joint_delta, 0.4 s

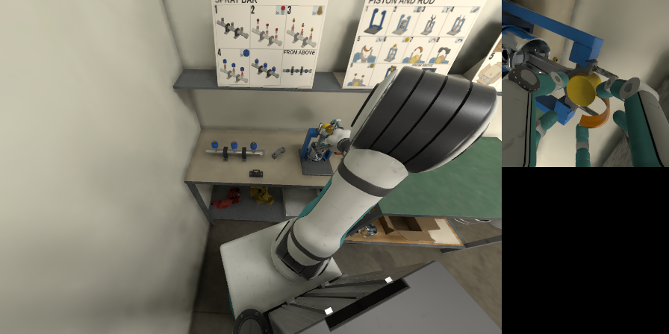R joints 59 7 136 122 39 -112, 454 -396 239, 84 -35 -42, 10 -65 75, 70, tips 0 -46 147, 31 -7 147, 27 37 146, -25 27 149, -44 -14 147. Torso joints 613. Base. Camera 11 160 771, 57 -20 -80, -33 -94 0

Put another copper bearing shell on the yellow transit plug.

R472527482571493419484t500500500i487507494m500500500r512491496l500500500 B500500500
